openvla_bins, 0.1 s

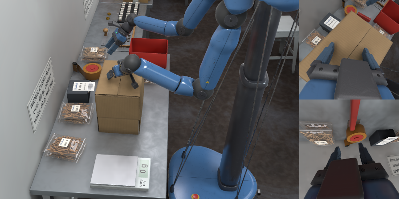R -236 -294 2157, -64 69 35, 27 62 -73, 58. L -148 -123 1774, -33 14 93, 90 -26 36, 90. Base. Camera 2112, 2 -77 -64

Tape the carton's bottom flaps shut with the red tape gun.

128 128 128 128 128 128 158 133 129 128 128 128 128 244 133 127 128
